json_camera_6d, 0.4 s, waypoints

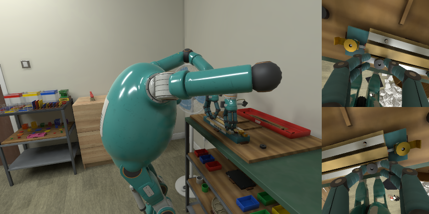R 343 97 918, 4 96 29, 5 29 -96, 28, tips 0 -27 147, 12 19 147, -12 18 147. L 306 47 1086, 6 96 27, 45 21 -87, 29, tips 0 27 147, 12 -18 146, -12 -19 147. Base. Camera 1280, -4 -96 -28
{"right": {"position": [0.343, 0.097, 0.918], "rotation": [0.998, -0.050, 0.035, 0.048, 0.288, -0.956], "gripper": 0.028, "thumb": [0.000, -0.027, 0.147], "index": [0.012, 0.019, 0.147], "middle": [-0.012, 0.018, 0.147]}, "left": {"position": [0.306, 0.047, 1.086], "rotation": [0.890, -0.178, 0.420, 0.451, 0.214, -0.866], "gripper": 0.029, "thumb": [0.000, 0.027, 0.147], "index": [0.012, -0.018, 0.146], "middle": [-0.012, -0.019, 0.147]}, "base": [0.000, 0.000, 0.000]}

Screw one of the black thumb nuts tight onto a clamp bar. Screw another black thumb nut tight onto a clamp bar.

{"right": {"position": [0.350, 0.094, 0.931], "rotation": [0.998, -0.052, 0.026, 0.040, 0.282, -0.959], "gripper": 0.021, "thumb": [0.000, -0.019, 0.145], "index": [0.012, 0.019, 0.146], "middle": [-0.012, 0.018, 0.147]}, "left": {"position": [0.299, 0.055, 1.069], "rotation": [0.897, -0.159, 0.412, 0.440, 0.230, -0.868], "gripper": 0.021, "thumb": [0.000, 0.019, 0.145], "index": [0.012, -0.019, 0.147], "middle": [-0.012, -0.019, 0.146]}, "base": [0.000, 0.000, 0.000]}
